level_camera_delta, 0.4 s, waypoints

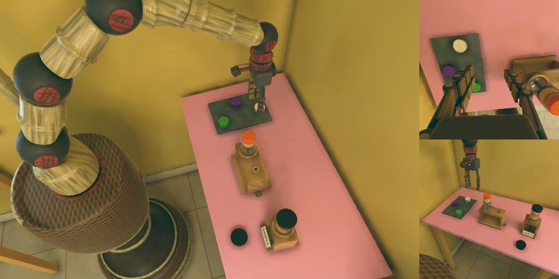R 98 840 674, -1 100 -1, 18 -1 -98, 60. Base. Camera 1035, -8 85 53, 100 9 0

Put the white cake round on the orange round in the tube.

R529621603501500499500 B500500500
